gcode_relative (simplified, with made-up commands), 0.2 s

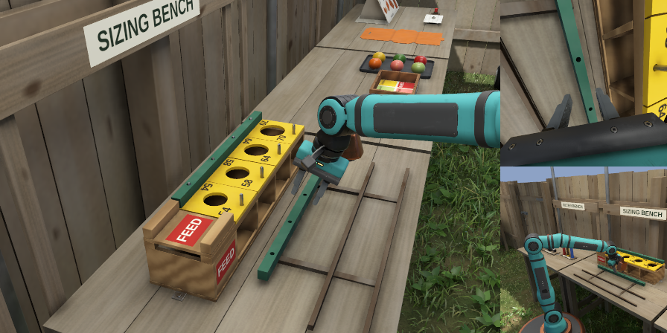R 621 -17 77, 29 13 -95, 86 39 32, 44. Camera -2 736 718, 64 -59 -50, -69 -73 -2

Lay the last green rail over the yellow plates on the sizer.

G91 G1 X2.7 Y2.0 Z-12.1
